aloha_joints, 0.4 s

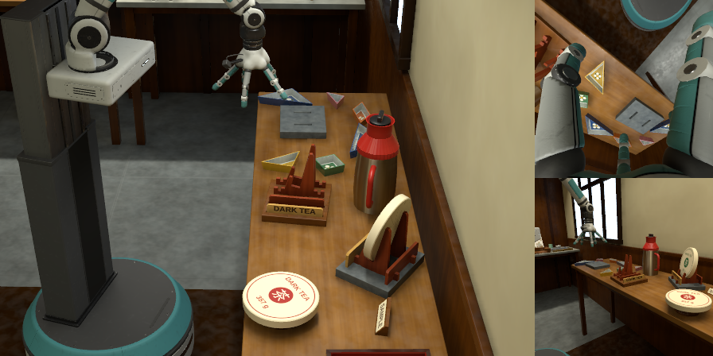R joints -27 26 114 0 40 -62, 488 223 1068, 0 0 -100, 0 100 0, 158, tips 0 -90 147, 113 -37 129, 53 73 147, -53 73 147, -113 -37 129. Torso joints 836. Base. Camera 1209 -1984 2203, -25 81 -53, 96 29 0
[-0.479, 0.458, 1.989, -0.002, 0.691, -1.091, 1.00, 0.000, -0.090, 0.147, 0.113, -0.037, 0.129, 0.053, 0.073, 0.147, -0.053, 0.073, 0.147, -0.113, -0.037, 0.129, 0.836, 0.000, 0.000, 0.000]

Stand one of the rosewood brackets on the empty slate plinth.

[-0.407, 0.449, 2.068, -0.014, 0.454, -1.172, 0.86, 0.000, -0.075, 0.147, 0.113, -0.037, 0.129, 0.044, 0.060, 0.147, -0.044, 0.060, 0.147, -0.113, -0.037, 0.129, 0.836, 0.000, 0.000, 0.000]
